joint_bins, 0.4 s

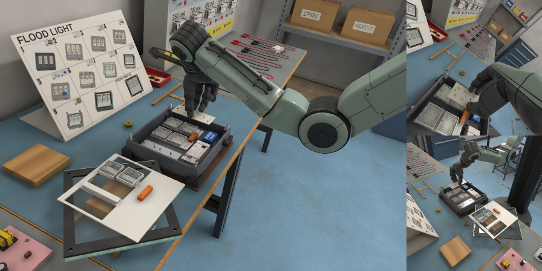R joints -12 29 84 -38 -111 80, 663 5 106, 0 3 -100, 14 -99 -3, 28, tips 18 31 149, 30 75 150, 8 80 150, -13 52 68. Torso joints 631. Base. Camera 219 691 576, 42 -71 -57, -81 -58 13

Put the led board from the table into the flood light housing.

100 144 100 131 121 162 28 128 128 128 128 128 128 128 128 128 128 128 128 128 128 128 128
